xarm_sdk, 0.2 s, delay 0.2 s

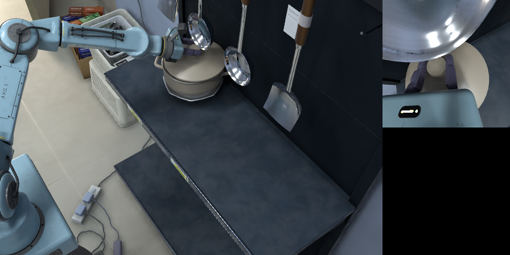R 763 159 192, 86 -36 -36, -38 -93 2, 38. Camera 180 -674 1114, 34 51 -79, 82 -57 -1
arm.set_servo_cartesian([763.0, 158.8, 192.2, 176.6, -68.9, -18.8])
arm.set_gripper_position(443)

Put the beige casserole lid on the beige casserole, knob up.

arm.set_servo_cartesian([762.5, 177.3, 178.3, 175.6, -69.2, -17.6])
arm.set_gripper_position(258)
